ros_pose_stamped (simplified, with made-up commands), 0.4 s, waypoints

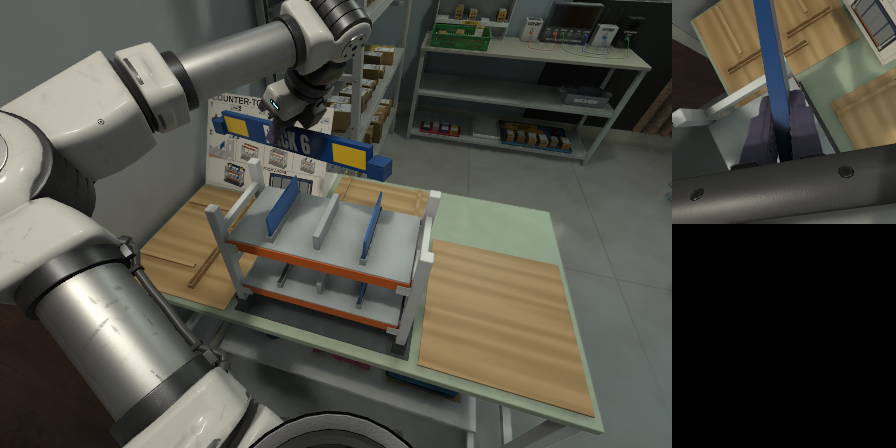R 766 81 1189, 32 47 -82, 79 -61 -3, 11. Base. Head -2 45. Camera 252 -3 1471, 71 -3 -70, -4 -100 0
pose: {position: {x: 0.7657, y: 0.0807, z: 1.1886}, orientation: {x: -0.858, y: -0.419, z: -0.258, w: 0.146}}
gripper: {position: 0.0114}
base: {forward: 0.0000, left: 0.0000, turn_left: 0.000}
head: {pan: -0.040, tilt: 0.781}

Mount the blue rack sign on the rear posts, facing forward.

pose: {position: {x: 0.7509, y: 0.0070, z: 1.1623}, orientation: {x: -0.784, y: -0.522, z: -0.274, w: 0.194}}
gripper: {position: 0.0000}
base: {forward: -0.0001, left: -0.0001, turn_left: 0.000}
head: {pan: -0.040, tilt: 0.783}
